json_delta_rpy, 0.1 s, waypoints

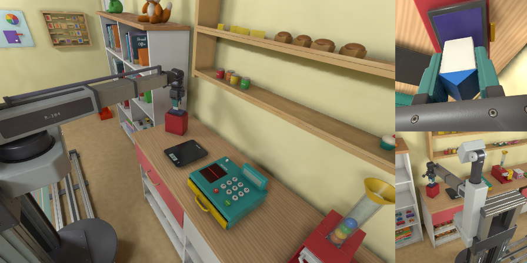R 768 182 928, 0 0 -100, 84 54 0, 34. Base. Camera 204 -747 1457, 52 64 -56, 80 -59 7

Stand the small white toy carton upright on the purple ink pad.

{"arm": {"position": {"x": 0.0, "y": 0.0, "z": -2.0}, "rotation": {"roll": 0.1, "pitch": 0.0, "yaw": -0.7}, "grip": 0.34}, "base": {"forward": -0.1, "left": 0.3, "turn_left": 0.0}}
